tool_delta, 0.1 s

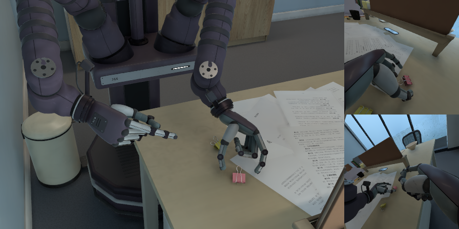R -43 468 630, 77 46 44, 49 0 -87, 0, tips 34 89 105, 29 118 140, 6 32 67, -9 29 61, -21 30 56. L 177 602 624, -9 73 -68, -99 0 13, 46, tips 15 1 139, 15 -85 140, 7 -35 78, -9 -33 68, -22 -32 61. Camera 633, 0 57 82, 100 0 0

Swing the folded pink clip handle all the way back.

R500500500500500500500t501500500i500499500m500499500r500500500l500500500 L518500460500500500499t500500500i500500500m500500501r500501501l500501501
